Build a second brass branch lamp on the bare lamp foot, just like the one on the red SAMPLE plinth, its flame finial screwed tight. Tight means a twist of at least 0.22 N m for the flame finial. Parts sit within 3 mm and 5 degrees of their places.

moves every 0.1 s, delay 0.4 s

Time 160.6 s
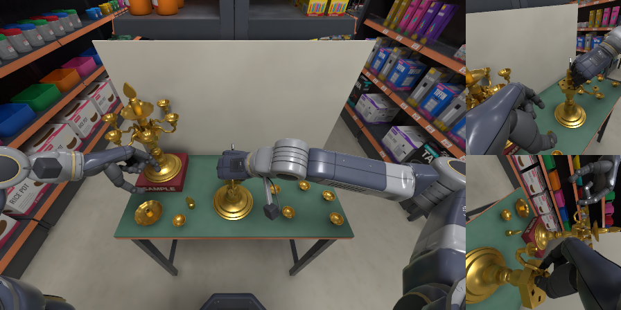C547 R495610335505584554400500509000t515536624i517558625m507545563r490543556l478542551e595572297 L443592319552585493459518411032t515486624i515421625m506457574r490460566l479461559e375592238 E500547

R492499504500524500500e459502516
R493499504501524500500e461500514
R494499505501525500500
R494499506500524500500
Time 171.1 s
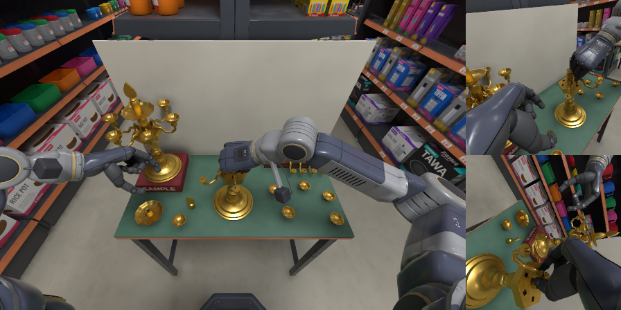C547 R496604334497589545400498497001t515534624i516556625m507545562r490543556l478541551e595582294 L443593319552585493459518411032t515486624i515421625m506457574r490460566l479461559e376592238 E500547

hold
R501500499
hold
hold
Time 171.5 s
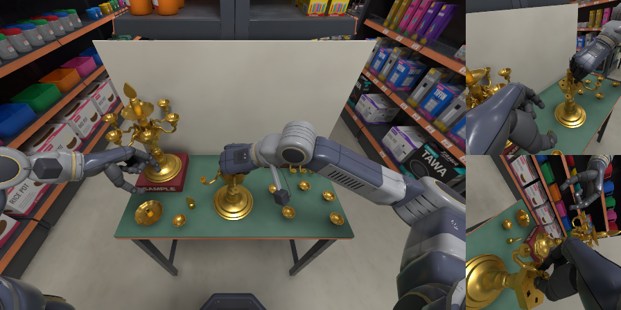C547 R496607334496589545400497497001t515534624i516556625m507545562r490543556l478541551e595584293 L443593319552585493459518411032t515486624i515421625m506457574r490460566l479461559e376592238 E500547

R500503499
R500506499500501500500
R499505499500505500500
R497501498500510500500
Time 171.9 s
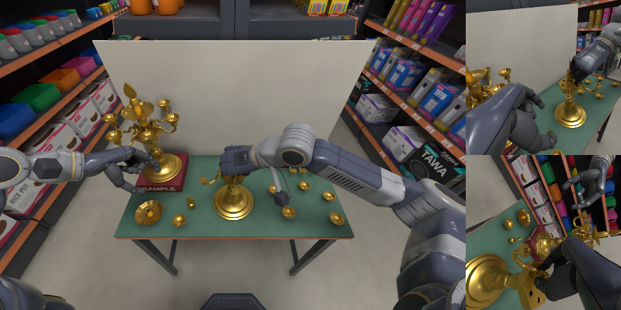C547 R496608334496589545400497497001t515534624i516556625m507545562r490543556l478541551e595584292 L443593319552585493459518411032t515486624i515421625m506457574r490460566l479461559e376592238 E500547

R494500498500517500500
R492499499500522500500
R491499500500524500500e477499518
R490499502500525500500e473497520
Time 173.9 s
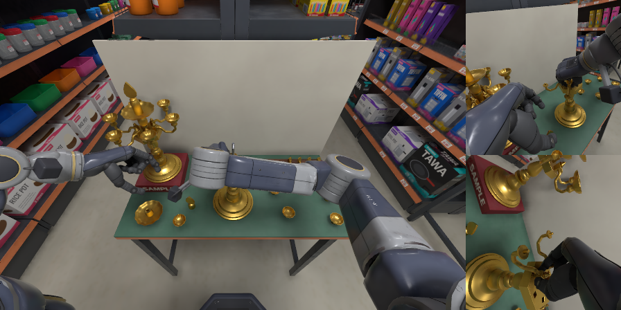C547 R489610339539589523454497589001t515534624i516555625m507545562r490543556l478541551e557584311 L443593319552585493459518411032t515486624i515421625m506457574r490460566l479461559e376592238 E500547

Rt501494500i499509500m500500502r500499502l500499502
Rt501493500i499508500m500497504r500496503l500499504
Rt500497500i499506500m499500506r500499505l500499503
Rm500498506r500499503l501499505
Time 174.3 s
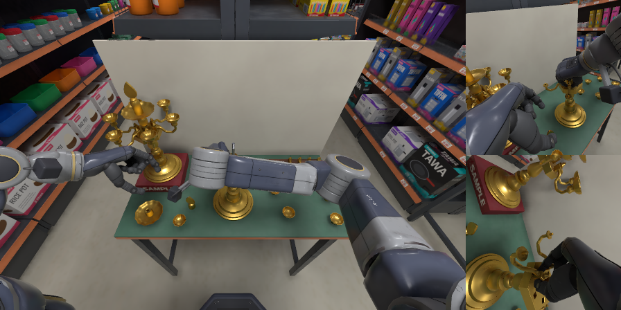C547 R489610339539589523454497588005t514531624i516557625m507545562r490543556l478541551e557584311 L443593319552585493459518411032t515486624i515421625m506457574r490460566l479461559e376592238 E500547

Rm499500507r500501505
Ri500501500m500500505l501499504
Rm500501504l500500502
Rr500500502
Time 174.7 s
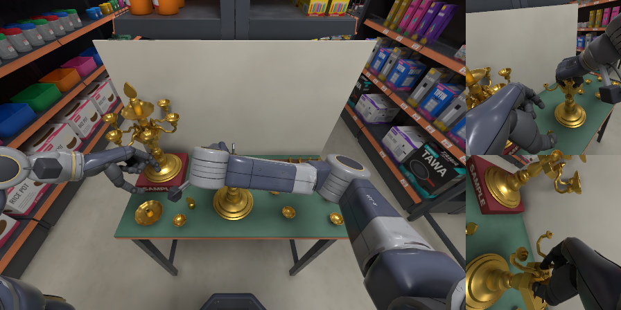C547 R489610339539589523454497589015t515525624i515566625m507543566r490540559l478540554e557584311 L443593319552585493459518411032t515486624i515421625m506457574r490460566l479461559e376592238 E500547

hold
R499495498
R496487496r500499501
R494480494
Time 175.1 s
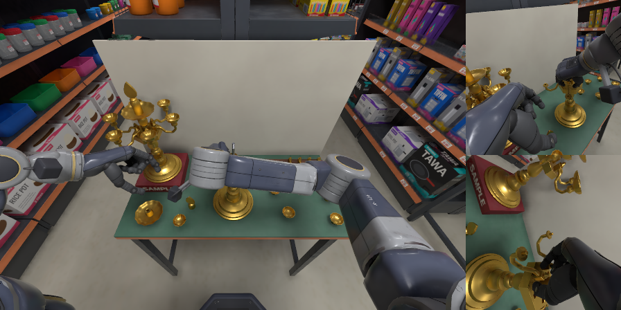C547 R489610339539589523454497589015t515525624i515567625m507543573r490541564l479539559e557584311 L443593319552585493459518411032t515486624i515421625m506457574r490460566l479461559e376592238 E500547

R493477492500499500500
R498477490500496500500
R508477486498493499500e506488503
R521479484497490499500e525479503
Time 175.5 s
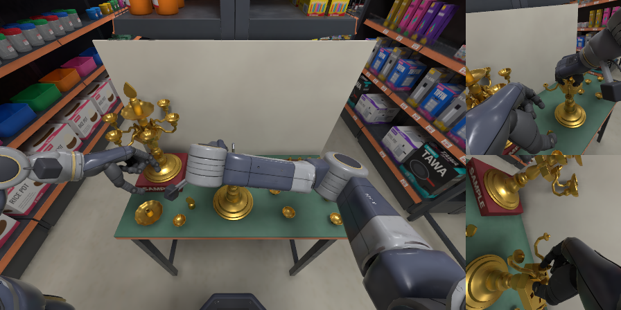C547 R487606338539589523454497588015t515526624i515568625m507543574r490541565l478539559e555583311 L443593319552585493459518411032t515486624i515421625m506457574r490460566l479461559e376592238 E500547

R533481483496487499500e547469501
R541488487495485498500e560470493
R543495494494485498500e560487483
R543503505495485498500e558507474
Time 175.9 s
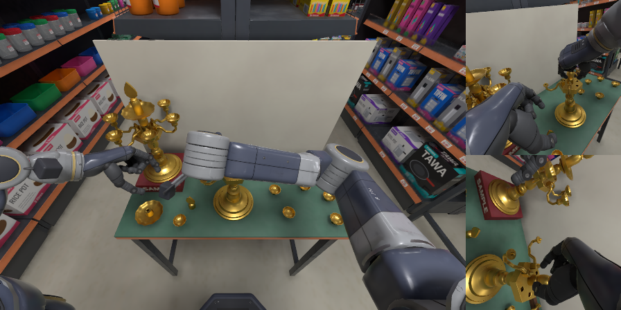C547 R488596333538589525447499585015t515526624i515568625m507543574r490540566l478539559e554578313 L443593319552585493459518411032t515486624i515421625m506457574r490460566l479461559e376592238 E500547

R544512516497485498500e558519465
R544520526499485499500e548531459
R543525535502485499500e539537456
R541530539504485500500e531534455
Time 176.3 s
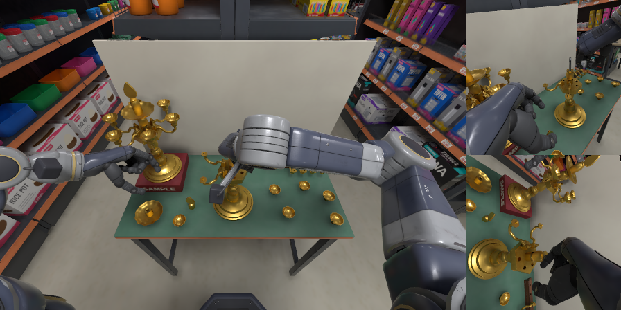C547 R505592329534590526429506570015t515526624i515568625m507543574r490540566l478539559e576568309 L443593319552585493459518411032t515486624i515421625m506457574r490460566l479461559e376592238 E500547

R538532540506485501500e523529458
R536534541507485502500e515525464
R536535541507485501500
R537534541507485501500
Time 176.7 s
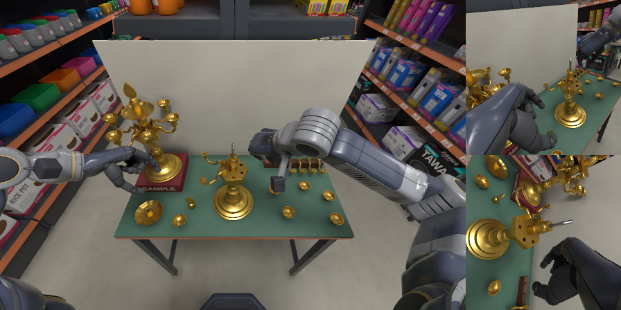C547 R523602343529590534415508553015t515526624i515568625m507543574r490540566l478539559e597580292 L443593319552585493459518411032t515486624i515421625m506457574r490460566l479461559e376592238 E500547

R537534541507485501500
R537533541507486501500
R536533541507485501500
R531533536507486501500
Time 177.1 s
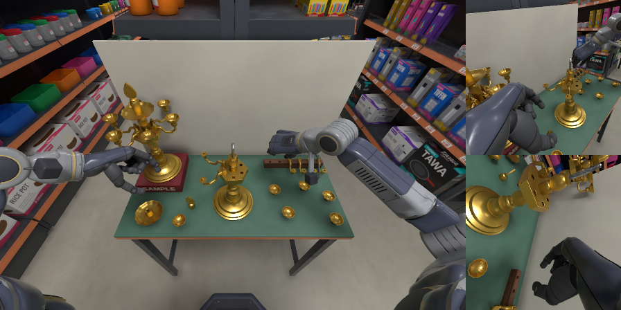C547 R539617361518586547406502533015t515526624i515568625m507543574r490540566l478539559e604591277 L443593319552585493459518411032t515486624i515421625m506457574r490460566l479461559e376592238 E500547

R524532527506489500500
R516530517504492500500
R508528507502495500500
R503521501
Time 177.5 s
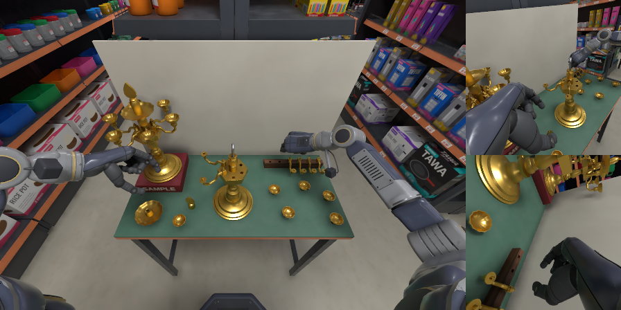C547 R555632380505582557401497512015t515526624i515568625m507543574r490540566l478539559e601596276 L443593319552585493459518411032t515486624i515421625m506457574r490460566l479461559e376592238 E500547

R501509499501499499500
R500501499
hold
hold
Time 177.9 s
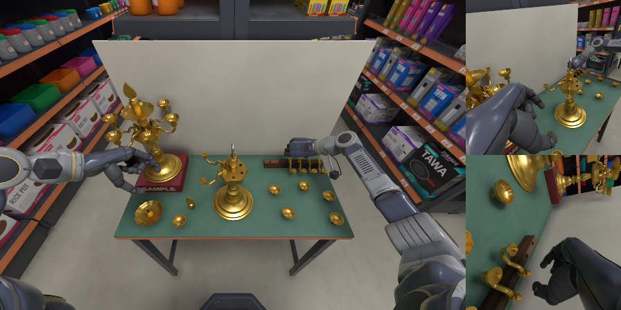C547 R561645386498579561400496501015t515526624i515568625m507543574r490540566l478539559e594600282 L443593319552585493459518411032t515486624i515421625m506457574r490460566l479461559e376592238 E500547

R499507499499500499500t500504500i500496500e500498502
R498515499499501498500
R499516499500501498500i500496500
R500513499t500503500i500496500
R501506499t500503500i500496500
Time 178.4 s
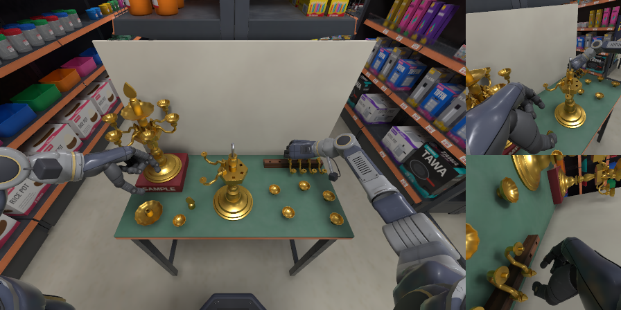C547 R561646387498579562400497500015t515526624i515568625m507543574r490540566l478539559e593600282 L443593319552585493459518411032t515486624i515421625m506457574r490460566l479461559e376592238 E500547

R500501499i500495500
Rt500503500i500495500
Rt500503500i501495500
Rt500503500i501495500
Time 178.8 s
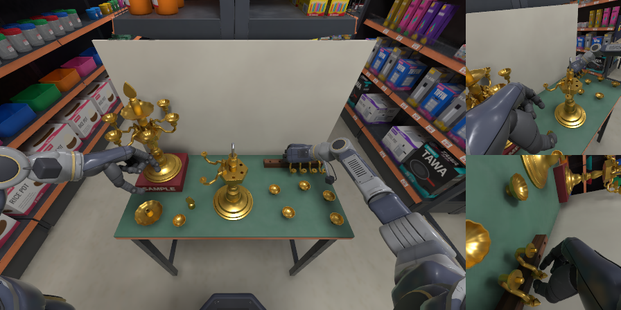C547 R560653387500579561400499501009t515530624i515563625m507543574r490540566l478539559e592601282 L443593319552585493459518411032t515486624i515421625m506457574r490460566l479461559e376592238 E500547

Rt501504499i501494498
Rt502516494i503484493m500500497r500500498l501500498
Rt503527489i505474487r500500497
R500498499t503529487i505472485m500500497l501500497
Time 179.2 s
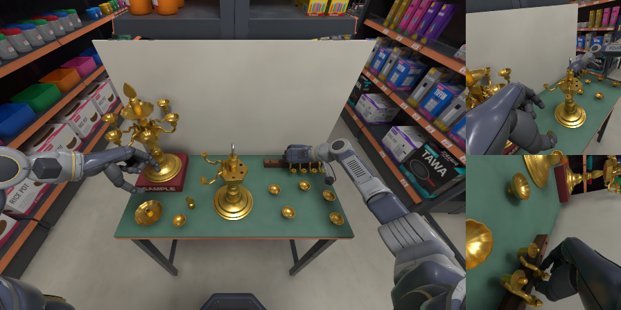C547 R560653387500579561400499501004t515532624i516558626m507543574r490540566l478539559e592602282 L443593319552585493459518411032t515486624i515421625m506457574r490460566l479461559e376592238 E500547

R500489498m500500497r500500497
R500477497m500500497r500500497l500500498
R498469494i505472485m500500497l500500498
R495469490500499500500m500500497r500500497l500500498e512490496
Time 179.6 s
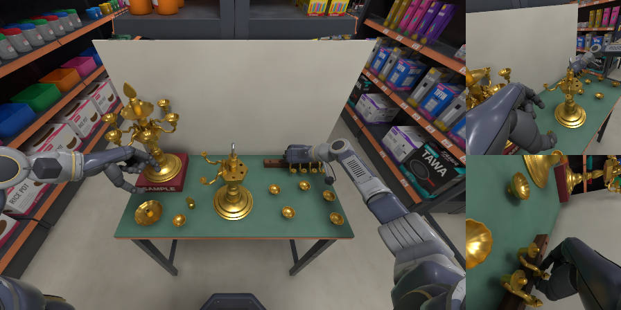C547 R560653387500579561400499501001t515534624i516556625m507544572r490540564l479539557e592602282 L443593319552585493459518411032t515486624i515421625m506457574r490460566l479461559e376592238 E500547

R486470482499498500500
R477471473498498500500t505528488m500500497r500501497l500501498
R469470464498498500500
R464469457498497500500m500500497l500501498e513497484
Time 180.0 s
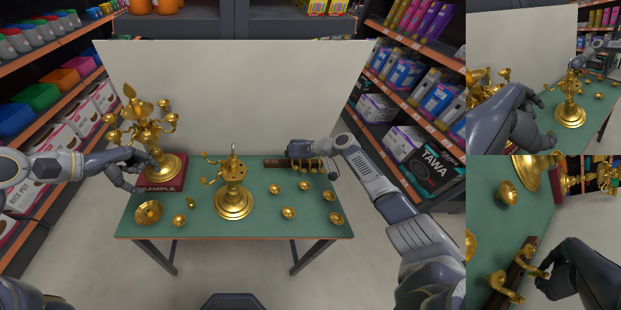C547 R559643385500579561400499501000t514535623i517556625m507544568r490540561l479540555e594600281 L443593319552585493459518411032t515486624i515421625m506457574r490460566l479461559e376592238 E500547

R462468455498497500500m500501498r499501499e512494488
R462467456498497500500e510492493
R462467456498497500500e507491498
R461469456498497500500r500501499l500501499e505490503
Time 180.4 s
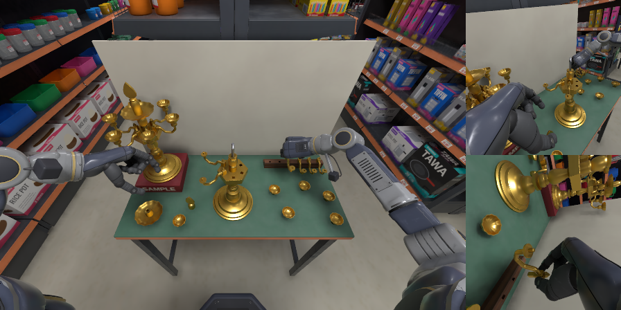C547 R548631372498580559400499498000t514535623i516556625m507544565r490541558l479541553e600598275 L443593319552585493459518411032t515486624i515421625m506457574r490460566l479461559e376592238 E500547

R462468456498497500500e504488508
R462469456498497500500e501486514
R462472461498498500500e496485521
R462477468498498500500e491486526
